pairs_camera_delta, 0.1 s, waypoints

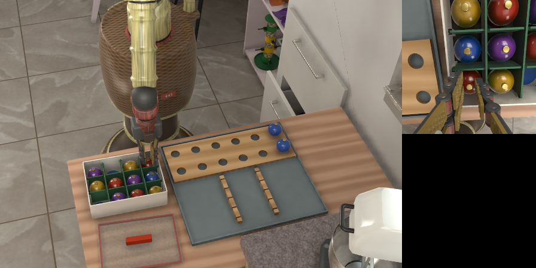R -173 79 1953, -2 68 73, -97 17 -19, 19. Base. Camera 1557, 3 -68 -73

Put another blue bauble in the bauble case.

position x=+0 y=-14 z=-14 rotation rx=-0.2 ry=+0.0 rz=+0.1 | base forward=+1 left=+0 turn_left=+0.0
